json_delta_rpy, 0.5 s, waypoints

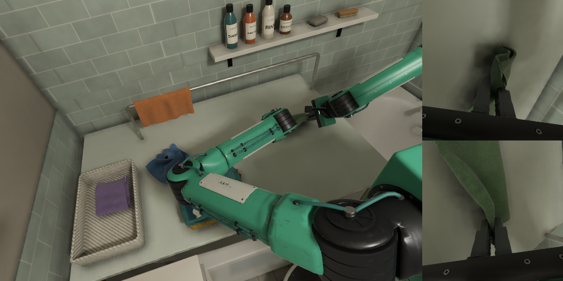R 634 -89 72, 61 8 -79, 79 -6 61, 7. L 632 101 74, 59 -9 -80, 81 6 59, 8. Base. Camera 4 440 820, 66 -10 -74, -29 -95 -13

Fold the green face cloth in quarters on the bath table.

{"right": {"position": {"x": -45.4, "y": -0.6, "z": -40.1}, "rotation": {"roll": 0.0, "pitch": -2.7, "yaw": -0.5}}, "left": {"position": {"x": -46.4, "y": 0.2, "z": -38.8}, "rotation": {"roll": 0.0, "pitch": -2.8, "yaw": 0.6}, "grip": 0.05}, "base": {"forward": 0.1, "left": 0.0, "turn_left": 0.0}}
